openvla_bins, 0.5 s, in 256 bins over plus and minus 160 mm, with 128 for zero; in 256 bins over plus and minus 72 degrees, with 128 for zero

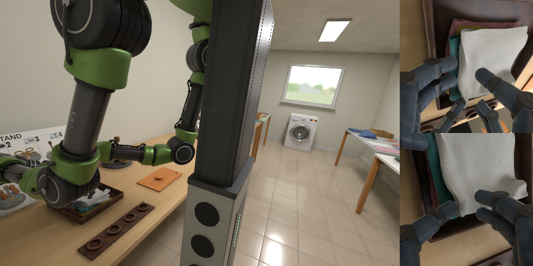R -457 257 742, -15 72 68, 46 -56 69, 20, tips 0 -19 145, 12 18 146, -12 18 146. L -544 243 758, 29 81 51, 38 -59 71, 20, tips 0 19 145, 12 -18 147, -12 -18 146. Base. Camera 1381, 11 -96 -26

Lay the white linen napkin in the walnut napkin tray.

136 113 122 123 129 128 48 128 126 128 128 130 128 128 130 128 123 115 123 127 127 130 45 128 129 128 128 127 128 128 128 128 128 128 128
